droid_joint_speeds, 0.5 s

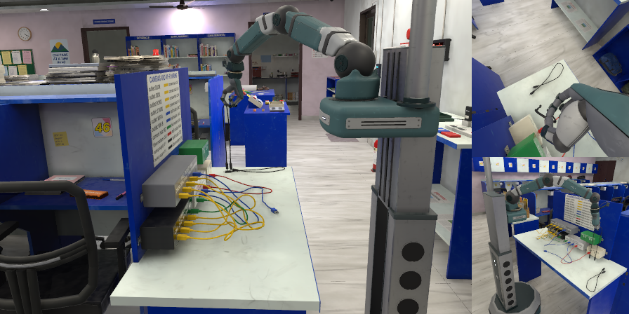R joints 53 58 55 57 108, 513 -554 346, 65 9 -75, -69 -35 -64, 0, tips 18 39 107, 20 52 108, 6 45 63. Torso joints 847. Base. Camera 293 1182 546, 10 -97 -24, -100 -9 -3

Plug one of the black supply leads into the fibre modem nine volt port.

[0.00, 0.00, 0.00, 0.00, 0.00, 1.00, 0.000, 0.000, 0.000, 0.000, 0.000, 0.000, 0.000, 0.000, 0.000, 0.000, 0.000, 0.000, 0.000]
